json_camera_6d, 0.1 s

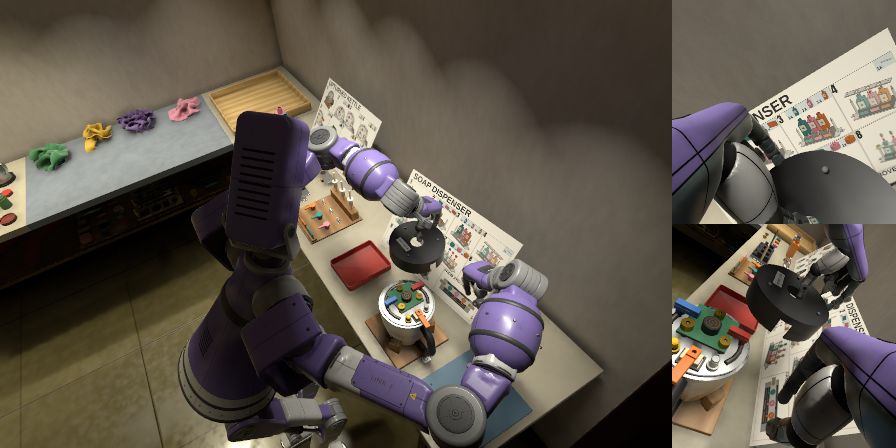R 332 177 1001, 10 67 73, -32 -68 67, 8, tips 15 31 124, 15 63 125, 7 43 74, -10 40 66. L 255 18 1143, 11 67 74, -71 57 -41, 34, tips 15 -12 125, 15 -79 125, 7 -45 63, -10 -43 55. Base. Camera 1151, -11 -67 -74
{"right": {"position": [0.332, 0.177, 1.001], "rotation": [-0.943, 0.301, -0.142, -0.316, -0.675, 0.666], "gripper": 0.008, "thumb": [0.015, 0.031, 0.124], "index": [0.015, 0.063, 0.125], "middle": [0.007, 0.043, 0.074], "ring": [-0.010, 0.040, 0.066]}, "left": {"position": [0.255, 0.018, 1.143], "rotation": [0.692, 0.481, -0.538, -0.714, 0.567, -0.411], "gripper": 0.034, "thumb": [0.015, -0.012, 0.125], "index": [0.015, -0.079, 0.125], "middle": [0.007, -0.045, 0.063], "ring": [-0.010, -0.043, 0.055]}, "base": [0.000, 0.000, 0.000]}

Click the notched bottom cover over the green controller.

{"right": {"position": [0.330, 0.179, 0.998], "rotation": [-0.943, 0.302, -0.140, -0.316, -0.678, 0.664], "gripper": 0.007, "thumb": [0.015, 0.030, 0.124], "index": [0.015, 0.063, 0.125], "middle": [0.007, 0.043, 0.074], "ring": [-0.010, 0.040, 0.066]}, "left": {"position": [0.254, 0.019, 1.139], "rotation": [0.692, 0.483, -0.536, -0.713, 0.569, -0.409], "gripper": 0.019, "thumb": [0.016, -0.034, 0.121], "index": [0.017, -0.057, 0.121], "middle": [0.007, -0.045, 0.063], "ring": [-0.010, -0.043, 0.055]}, "base": [-0.026, -0.025, 0.001]}
